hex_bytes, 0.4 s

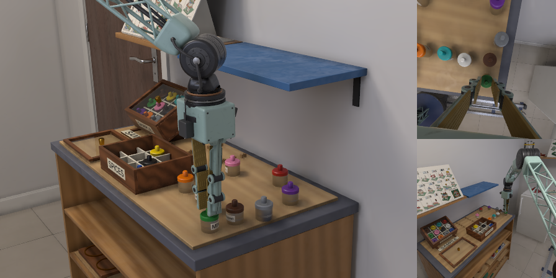R -20 577 1234, 0 100 0, 54 0 -84, 33. Base. Camera 1480, -1 33 95, 100 4 0

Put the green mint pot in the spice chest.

7FE7FD83F8087F8800FFF800800800
